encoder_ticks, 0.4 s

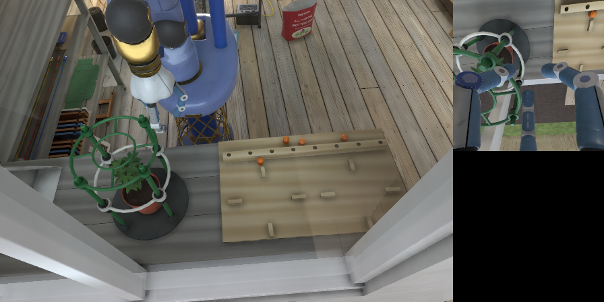R joints 6 7 10 95 -2 78 -51, 460 18 340, 1 -1 -100, 58 82 -1, 40, tips 0 -28 147, 24 14 146, -24 13 147. Torso joints 578. Base. Camera 918 180 887, -54 -3 -84, 5 100 -7
2115,2123,2160,3125,2027,2941,1473,40,0,-28,147,24,14,146,-24,13,147,578,0,0,2048

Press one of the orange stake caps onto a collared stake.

2037,2162,2210,3205,2016,2824,1586,40,0,-28,147,25,14,147,-24,13,147,578,0,0,2048
